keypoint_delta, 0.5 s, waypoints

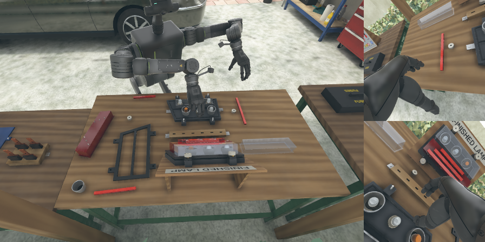R 77 676 627, 0 100 -2, 26 -2 -97, 57, tips 15 11 124, 24 83 125, 7 83 125, -10 41 66, -21 39 59. L 325 647 896, 0 100 0, -53 0 85, 96, tips 15 12 123, 21 -106 124, 4 -106 125, -13 -107 122, -28 -104 102. Base. Camera 783, 0 77 63, 100 1 0

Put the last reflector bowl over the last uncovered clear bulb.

R336487383504501507495501496t500500500i500500500m500500500r500500500l501500499 L500500500 B500500500
